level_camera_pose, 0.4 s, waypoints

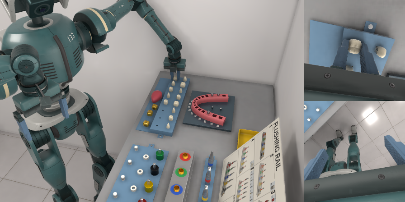R -311 553 610, 0 100 0, -67 0 -75, 110. L 104 881 1336, 7 98 20, 96 -1 -29, 23. Base. Camera 923, -2 62 79, 100 3 0
R422638403500600500433500425110 L526720584507598520596499471023 B500500500

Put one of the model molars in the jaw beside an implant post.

L528709580505598520597499478000
